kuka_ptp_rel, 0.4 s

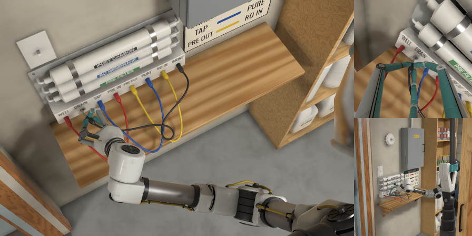R joints 29 -2 -54 93 -21 -74 134, 686 107 882, 82 8 -56, 16 -98 10, 11, tips 0 -13 199, 7 4 198, -11 10 199. Torso joints 354. Base. Camera 61 162 2092, 37 -21 -90, -49 -87 0

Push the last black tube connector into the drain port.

PTP_REL {A1 0.58, A2 -2.83, A3 -0.10, A4 -4.71, A5 -4.43, A6 -0.43, A7 4.52}
GRIP(0.0)
SET_thumb({thumb_x 0.0, thumb_y 2.0, thumb_z -0.2})
SET_index({index_x -2.9, index_y -1.8, index_z -1.9})
SET_middle({middle_x 4.0, middle_y -1.3, middle_z -1.1})
